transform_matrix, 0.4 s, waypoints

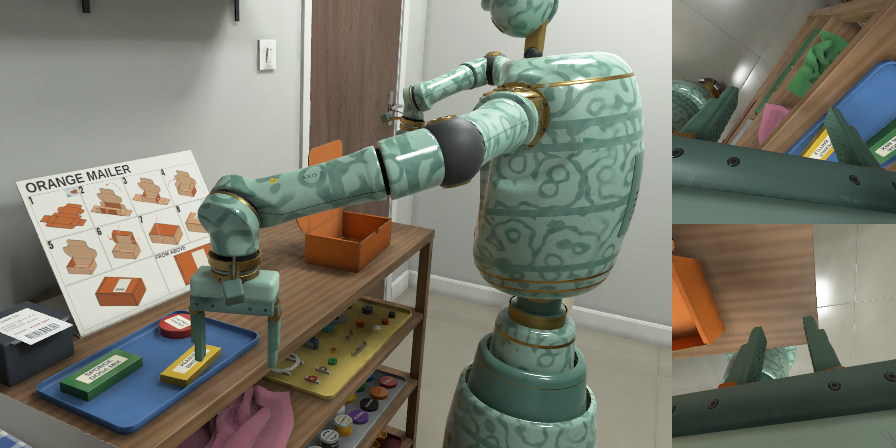R 434 -258 172, 16 0 -99, 3 -100 0, 40. L 331 709 107, 1 0 -100, 94 34 1, 91. Base. Camera -98 1323 535, 40 -87 -30, -90 -43 3
right matrix: 0.986 0.029 0.163 0.434 0.029 -1.000 0.004 -0.258 0.163 0.001 -0.987 0.172; gripper: 0.040
left matrix: -0.337 0.941 0.013 0.331 0.941 0.337 -0.005 0.709 -0.009 0.011 -1.000 0.107; gripper: 0.091
base: 0.000 0.000 0.000

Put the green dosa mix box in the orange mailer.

right matrix: 0.986 0.029 0.163 0.434 0.029 -1.000 0.004 -0.259 0.163 0.000 -0.987 0.172
left matrix: -0.335 0.942 0.014 0.331 0.942 0.335 0.003 0.708 -0.002 0.014 -1.000 0.108; gripper: 0.094
